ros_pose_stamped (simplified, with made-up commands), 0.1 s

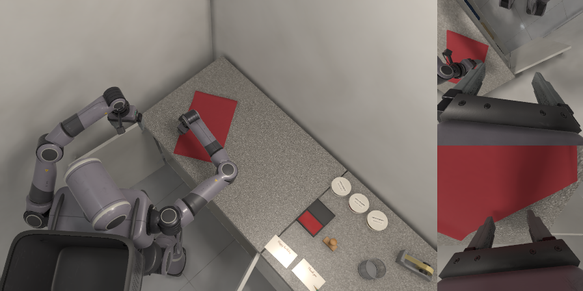R 553 -237 924, 24 24 -94, -80 60 -5, 64. L 399 -61 1235, 0 0 -100, 0 100 0, 94. Camera -214 -472 2509, 39 4 -92, 6 -100 -1
right_pose: {position: {x: 0.5530, y: -0.2373, z: 0.9245}, orientation: {x: -0.444, y: 0.879, z: 0.056, w: 0.165}}
right_gripper: {position: 0.0639}
left_pose: {position: {x: 0.3988, y: -0.0612, z: 1.2347}, orientation: {x: 0.000, y: -1.000, z: 0.000, w: 0.000}}
left_gripper: {position: 0.0940}

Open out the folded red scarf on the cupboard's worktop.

right_pose: {position: {x: 0.5241, y: -0.2220, z: 0.9258}, orientation: {x: -0.522, y: 0.843, z: 0.053, w: 0.119}}
left_pose: {position: {x: 0.3988, y: -0.0613, z: 1.2346}, orientation: {x: 0.000, y: -1.000, z: 0.000, w: 0.000}}
